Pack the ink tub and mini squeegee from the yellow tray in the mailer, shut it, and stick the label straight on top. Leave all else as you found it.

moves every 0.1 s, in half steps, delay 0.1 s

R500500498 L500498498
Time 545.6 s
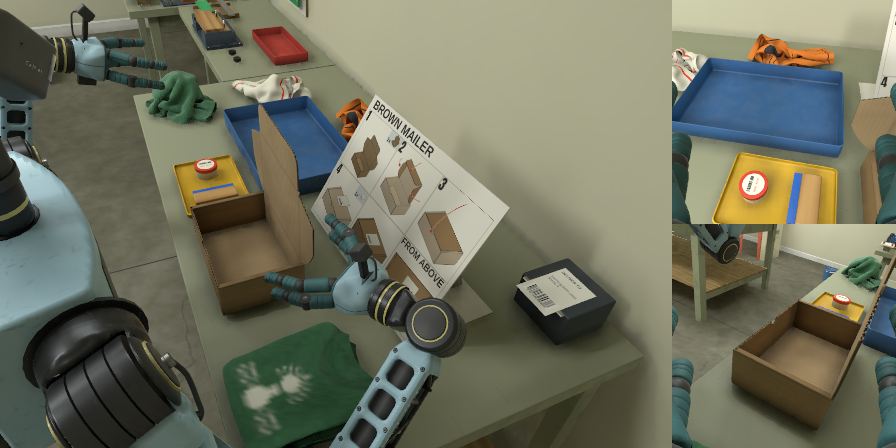C540 R493628383422507563561481577112t519434631i519566631m481566631r481434631e491665301 L410599484579529554556501417112t519566631i519434631m481434631r481566631e344654442

B498502499
B493508495
R496498498 B486517490
L490500499 B479526485
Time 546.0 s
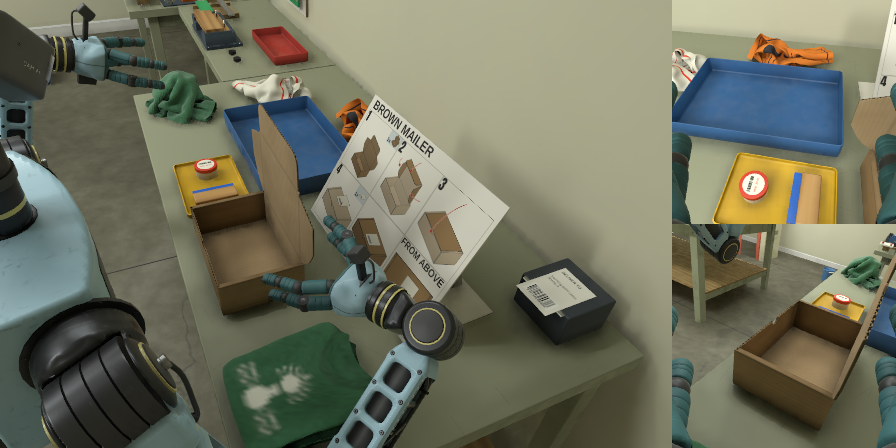C540 R492629382423507563562481577112t519434631i519566631m481566631r481434631e489665301 L410598484579530553556501417112t519566631i519434631m481434631r481566631e343654442

B473533480
B468539476
B464545473
B461548471
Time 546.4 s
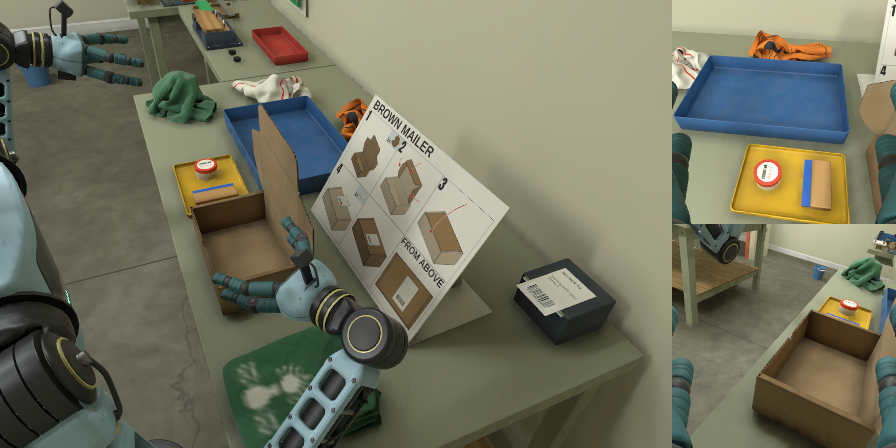C540 R473628380427507568566481572112t519434631i519566631m481566631r481434631e469665300 L398598488583529548550501413112t519566631i519434631m481434631r481566631e332654449

B460550470
B459552470
B460551470
B461548471
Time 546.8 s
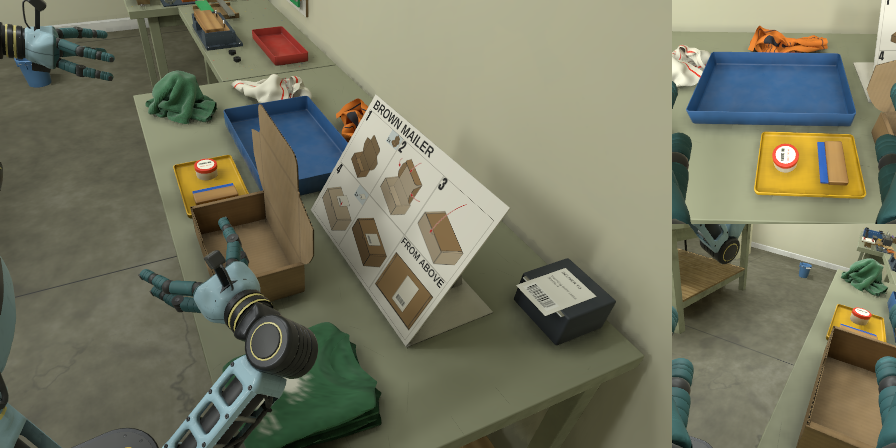C540 R448628380434507575573481566112t519434631i519566631m481566631r481434631e437665300 L383598494587529540542501409112t519566631i519434631m481434631r481566631e314654462

B464545473
B468540476
B473533480
B479526485
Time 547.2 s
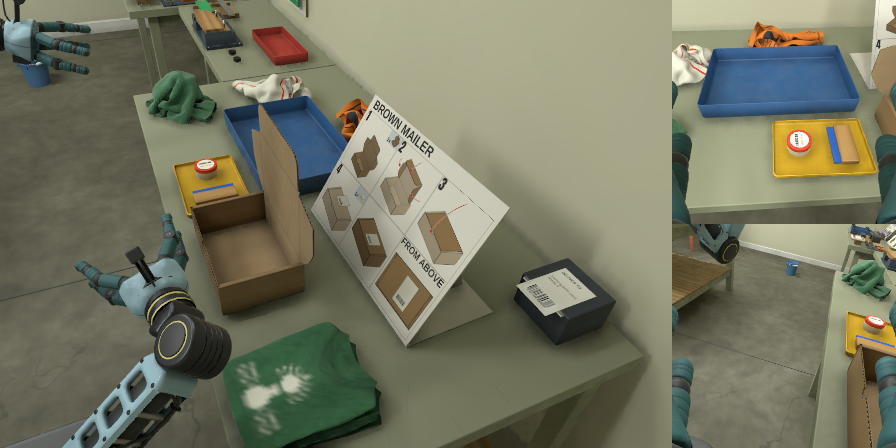C540 R427628382440507580578481560112t519434631i519566631m481566631r481434631e409665303 L371599501590529533535500406112t519566631i519434631m481434631r481566631e299654474

B485518489
B492510494
hold
hold
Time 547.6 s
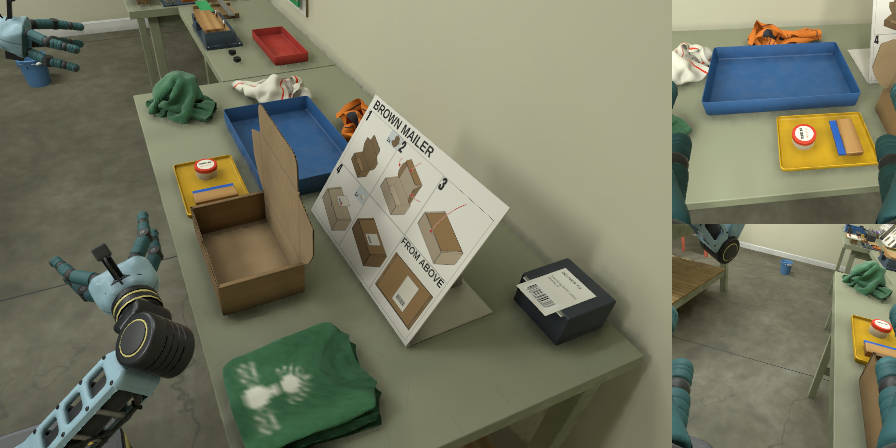C540 R419628383442507581579481558112t519434631i519566631m481566631r481434631e396665305 L367599503591529531532500405112t519566631i519434631m481434631r481566631e293654480

hold
hold
hold
hold
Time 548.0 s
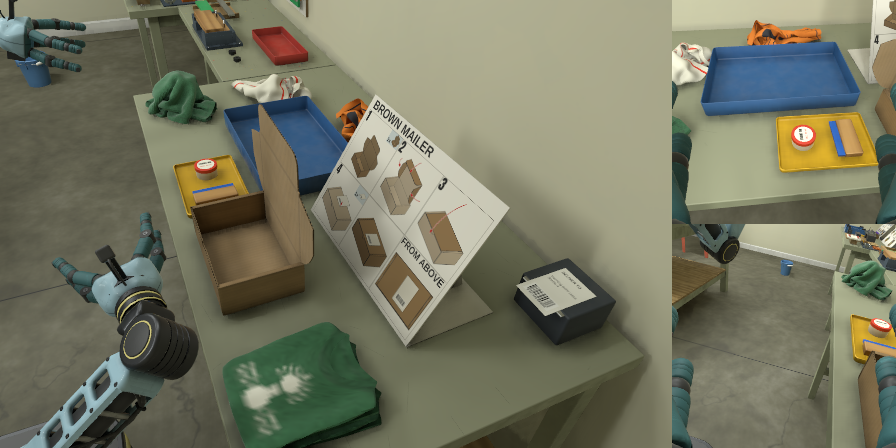C540 R420628383442507581579481558112t519434631i519566631m481566631r481434631e396665305 L368599503590529531532501405112t519566631i519434631m481434631r481566631e293654480

hold
hold
R510498495494514502500 L517516513498498506500t500488500i500512500m500512500r500488500
R521498491486528505500 L536534526495498514500
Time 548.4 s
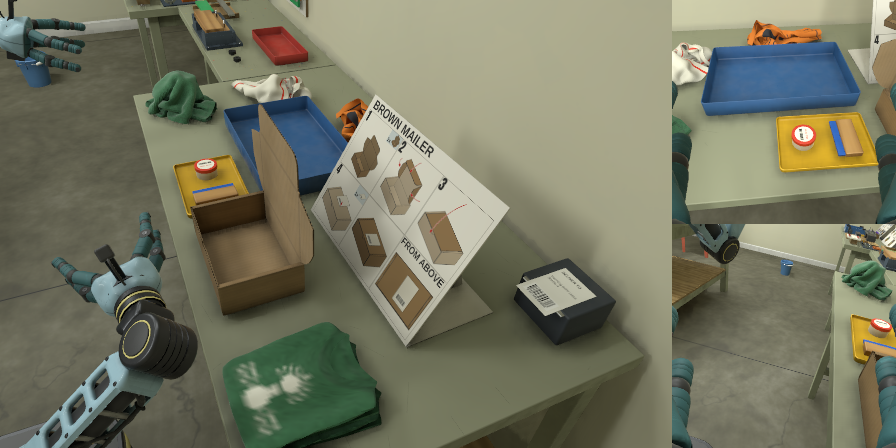C540 R420628383442507581579481558112t519434631i519566631m481566631r481434631e396665305 L368599503590530531532501405112t519566631i519434631m481434631r481566631e293654480

R529498488480538507500 L548554523493496520500t500489500i500512500m500512500r500488500
R531498488481540509500 L551564511491496521500t500489499i500510499m500510499r500490499
R531496488481542509500 L548570499491496521500t500495500i500503500m500503500r500497500
R533496488480542507500 L548570491491496521500t500490501i500515501m500515501r500485501
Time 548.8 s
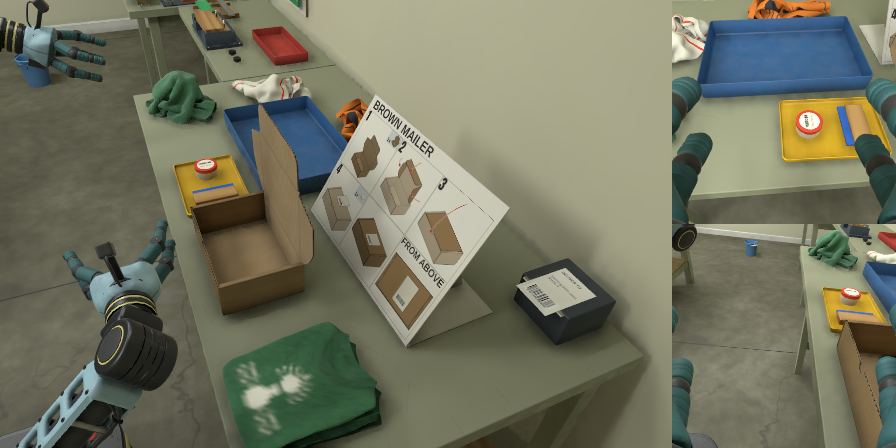C540 R426628382461515591591491541112t519434631i519566631m481566631r481434631e394664300 L376608507586541531534500406086t519550631i519448631m481448631r481552631e291652481

R533496490478542507500 L545570485493496520500t500496500i500504500m500504500r500496500
R533496490478542507500 L547568481493498520500i500504500m500504500r500496500
R531496490481542509500 L551562481493498520500t500493499i500510499m500510499r500490499
R531496490480542507500 L553558481493498518500t500480498i500529496m500529496r500471496
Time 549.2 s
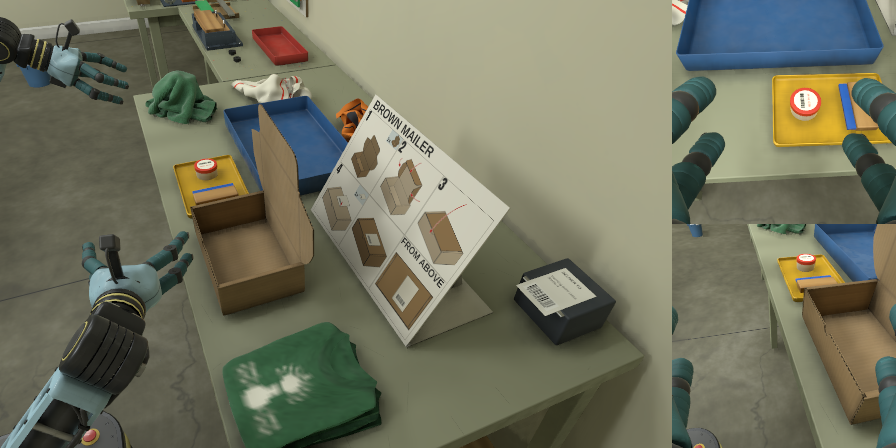C540 R433628381484526595598499517112t519434631i519566631m481566631r481434631e393661294 L384621505580552530536500407074t519545631i519455632m481455632r481545632e290649483

R531496490480542507500 L557554480493498516500t500501500i500499500m500499500r500501500e506448538
R533496490480542507500 L559550480493498516500i500492500m500492500r500508500
R532496492481542509500 L561548476493498514500
R532496492480542507500 L562546474495498514500
